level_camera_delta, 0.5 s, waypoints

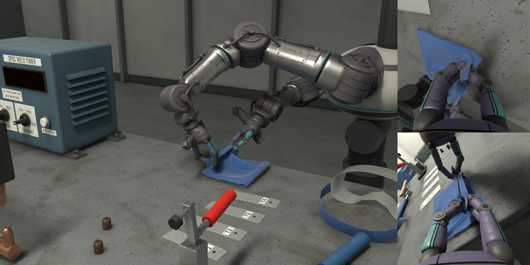R 81 377 954, -59 40 -70, -49 50 71, 0, tips 0 -4 98, 8 3 99, -8 3 98. L 24 385 882, 44 90 -3, -81 41 43, 0, tips 0 4 97, 8 -3 98, -8 -3 98. Camera 1272, -1 33 94, 100 2 0

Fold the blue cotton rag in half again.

R499506503498502498500t500518489i500483491m500487493 L498508501499500498500t500483490i500514492m500515492
